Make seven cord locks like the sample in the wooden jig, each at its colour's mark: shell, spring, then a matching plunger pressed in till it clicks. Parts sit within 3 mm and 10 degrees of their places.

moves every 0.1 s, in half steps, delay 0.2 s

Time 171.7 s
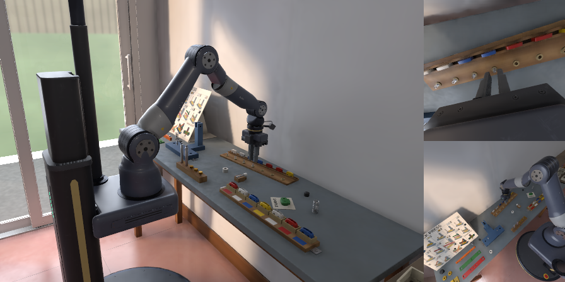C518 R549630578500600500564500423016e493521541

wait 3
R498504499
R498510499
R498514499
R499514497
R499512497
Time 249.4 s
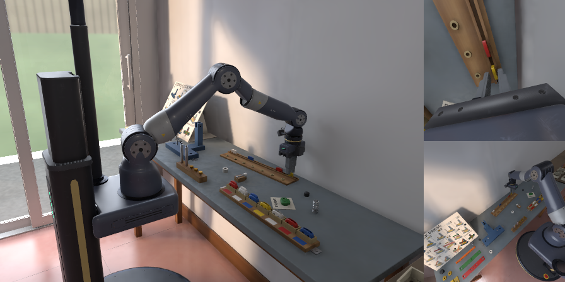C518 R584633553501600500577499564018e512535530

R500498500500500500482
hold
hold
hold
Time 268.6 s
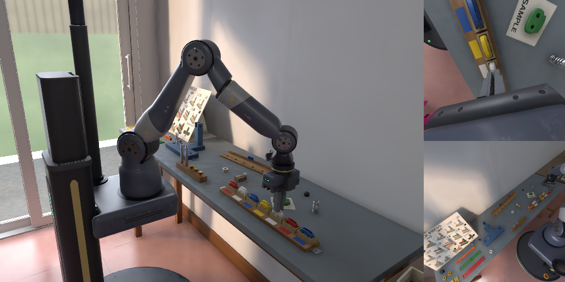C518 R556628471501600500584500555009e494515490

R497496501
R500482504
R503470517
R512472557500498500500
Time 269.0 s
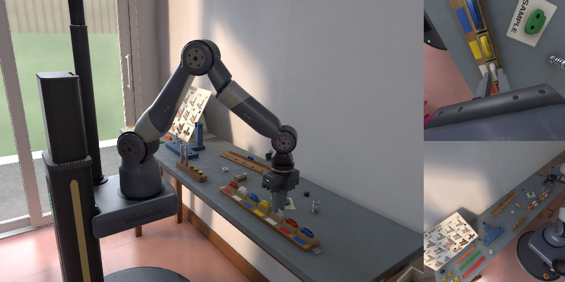C518 R556628472500600500584500555018e494515490

R518482598500496500500
R522492618500494500500
R523494621
R524496619502496501500
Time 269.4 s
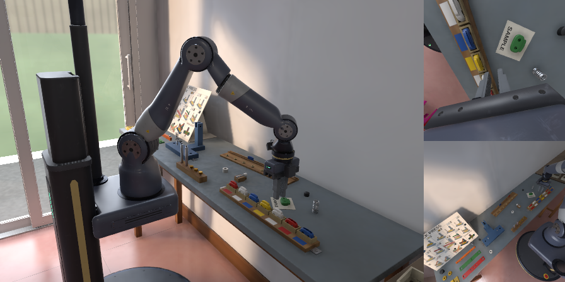C518 R559623487501600500583500556018e493513496

R524498619
R524500619501496498500
R523500616501496498500
R524500619500496500500
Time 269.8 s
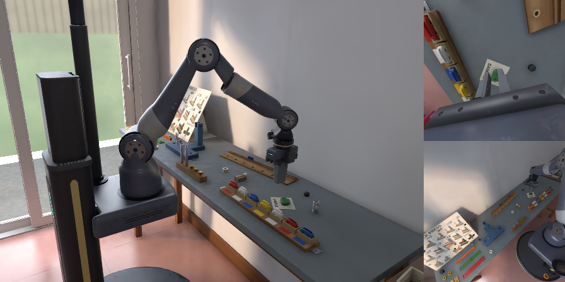C518 R564622513500600500581500559018e495515508

R524504619502496501500
R524504619502496501500
R523506616501496498500
R522510609501496498500
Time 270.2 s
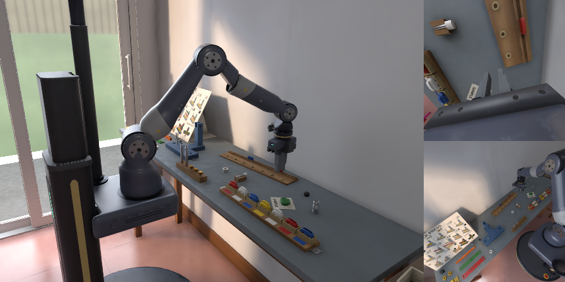C518 R570623539500600500579500561018e500519520

R519514596
R512518562502498501500
R506522529
R501514507501498498500
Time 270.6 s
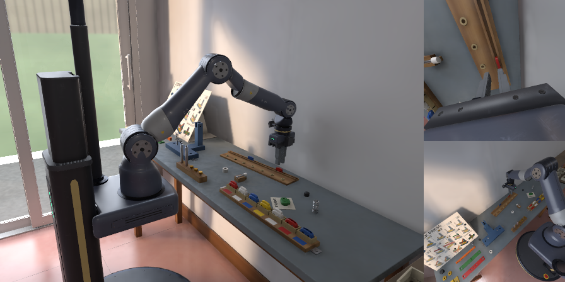C518 R575626562500600500578500563018e505527532

hold
hold
hold
hold
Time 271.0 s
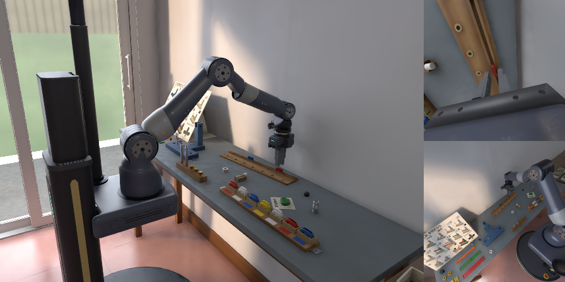C518 R575628564501600500577499564018e506530534

hold
R499498497
R498498495
hold
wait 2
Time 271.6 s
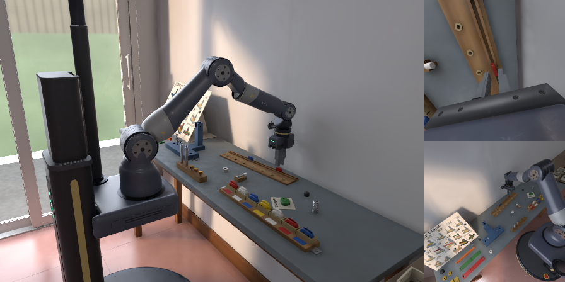C518 R575628563501600500577499564018e506530534

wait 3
R500504500
R500512500
R500516500
R499516497
R499512497
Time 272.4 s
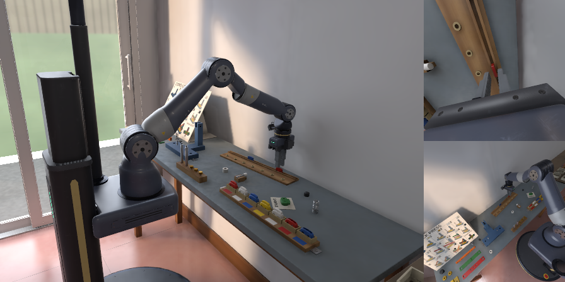C518 R575630563501600500577500564018e507531534

R498508499
hold
R498500499
R499498497500500500482
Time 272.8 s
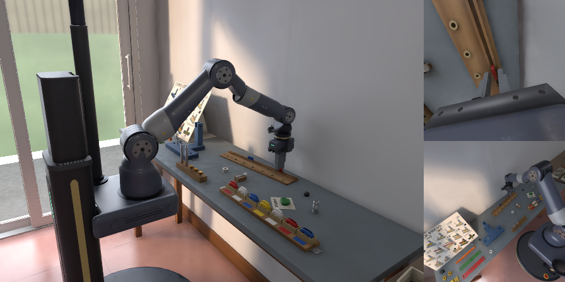C518 R575633563501600500577499564018e508532535

hold
hold
hold
hold
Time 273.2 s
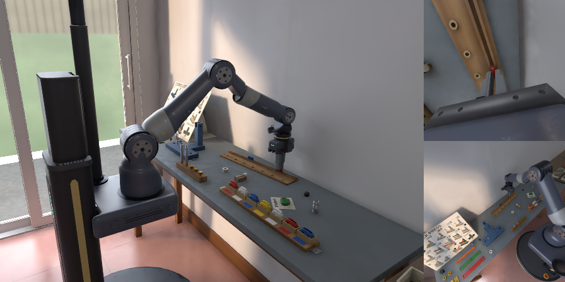C518 R575633563501600500577500564006e508532535

hold
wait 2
R498482499
R497466492
R493460454500502500500
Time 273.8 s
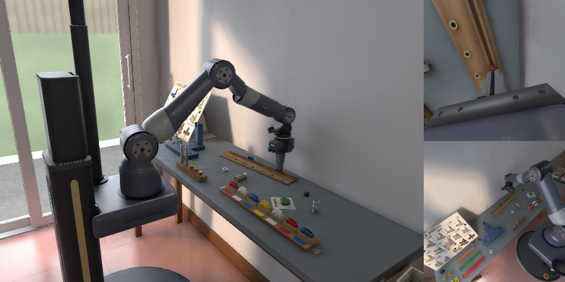C518 R575632563500600500577500564005e508532535

R491466411500504500500
R487474386502504501500
R487482382500504500500
R487488378500504500500
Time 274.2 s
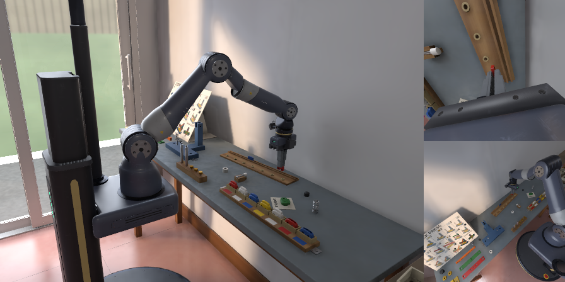C518 R574625550501600500578499562005e504526529

R486490375500504500500
R483490376
R484492378498502499500
R485492377498504499500
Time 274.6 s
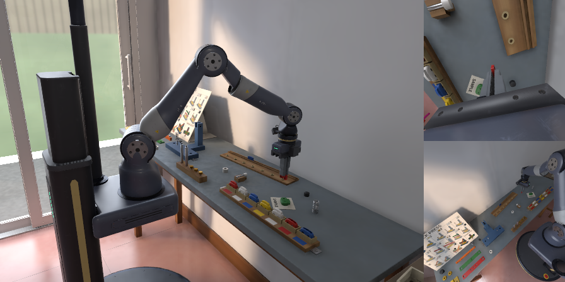C518 R571623524501600501580499560005e501519516

R487492378
R488492376499504502500
R485494377
R484494378498504499500
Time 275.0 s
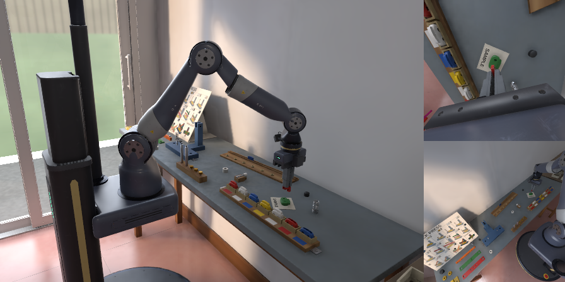C518 R568621497501600501581499558005e498516503

R485494381498504499500
R488494385498504499500
R490498399500504500500
R491508437
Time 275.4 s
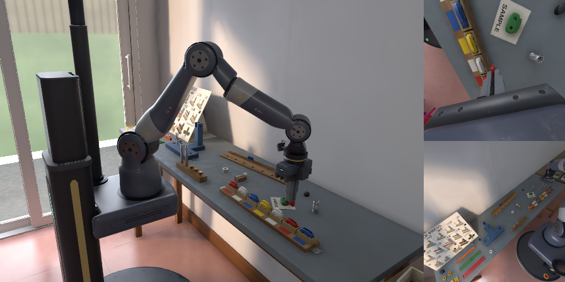C518 R565620470501600501583499556005e496517492

R495518478
R499514497
hold
hold
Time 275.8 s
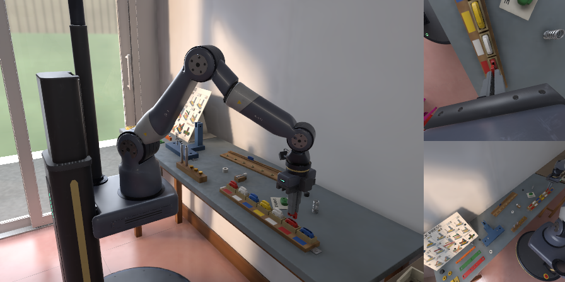C518 R563622459501600501584499555005e497519485

hold
hold
hold
R500500504
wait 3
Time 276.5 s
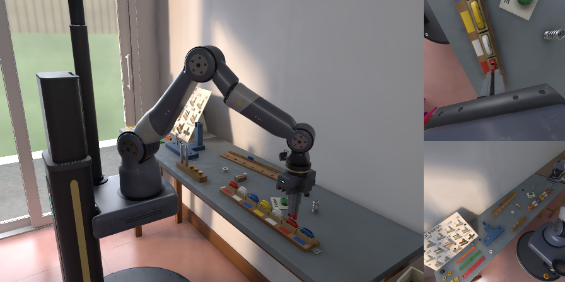C518 R564623459501600501584499555005e497519485

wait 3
R497506501
R498514499
R500516500
R500516500
R499514502
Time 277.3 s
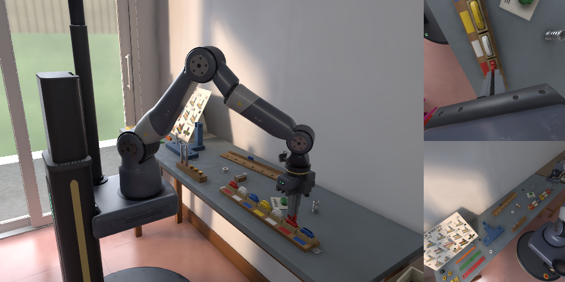C518 R563624459501600501584499555005e498520484

R497512501
R497510501
R499512502
R499510502
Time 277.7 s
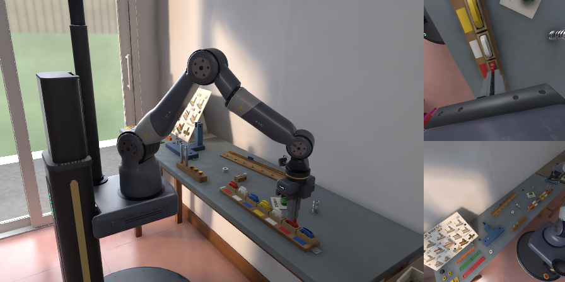C518 R564627459501600500584499555005e499521484

R499510502
hold
hold
R497504501
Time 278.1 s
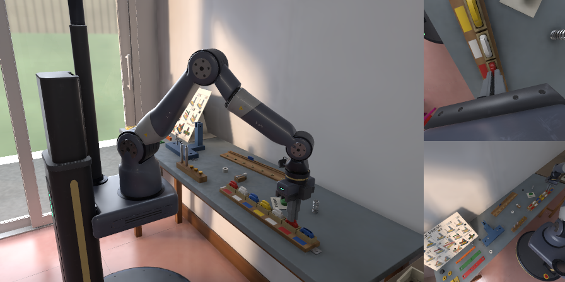C518 R564628459501600500584499555005e499521484

R497498501
R497494501
R499490502
hold
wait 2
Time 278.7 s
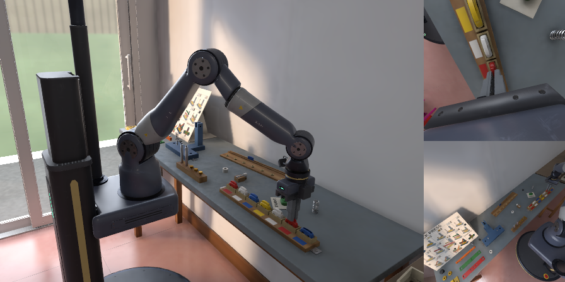C518 R564628459501600500584499555005e499521484

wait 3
R497502501
R497506501500502500513
hold
R499502502500500500500
hold
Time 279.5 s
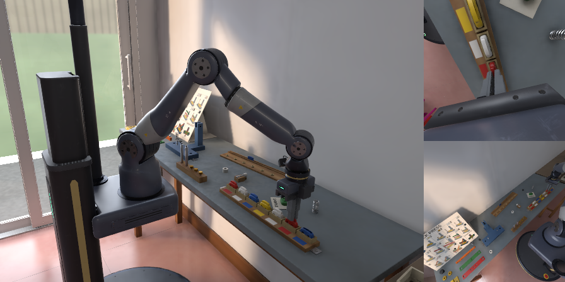C518 R563628459501600500584499554006e499521484

R499496502
R497482505
R497470519500498500500
R492474561
